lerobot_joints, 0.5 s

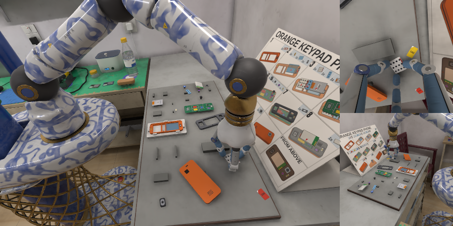R joints 3 55 -40 80 39 59 4, 554 -248 30, 0 1 -100, 57 -82 -1, 34, tips 0 -25 147, 21 12 147, -21 13 146. Torso joints 455. Base. Camera 373 -513 453, 8 77 -63, 97 -21 -12
{"j1.pos": 2.7, "j2.pos": 55.4, "j3.pos": -40.3, "j4.pos": 79.7, "j5.pos": 38.7, "j6.pos": 59.2, "j7.pos": 4.1, "grip.pos": 24, "thumb_x.pos": 0.0, "thumb_y.pos": -24.9, "thumb_z.pos": 146.6, "index_x.pos": 21.4, "index_y.pos": 12.4, "index_z.pos": 146.6, "middle_x.pos": -21.3, "middle_y.pos": 12.6, "middle_z.pos": 146.2, "t1.pos": 455.0, "forward.pos": 0.0, "left.pos": 0.0, "turn_left.pos": 0.0}

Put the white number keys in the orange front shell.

{"j1.pos": 2.7, "j2.pos": 55.4, "j3.pos": -40.3, "j4.pos": 79.7, "j5.pos": 38.7, "j6.pos": 59.2, "j7.pos": 4.1, "grip.pos": 8, "thumb_x.pos": 0.0, "thumb_y.pos": -18.4, "thumb_z.pos": 146.2, "index_x.pos": 15.9, "index_y.pos": 9.1, "index_z.pos": 146.2, "middle_x.pos": -16.3, "middle_y.pos": 9.8, "middle_z.pos": 145.8, "t1.pos": 455.0, "forward.pos": 0.1, "left.pos": -0.1, "turn_left.pos": 0.0}
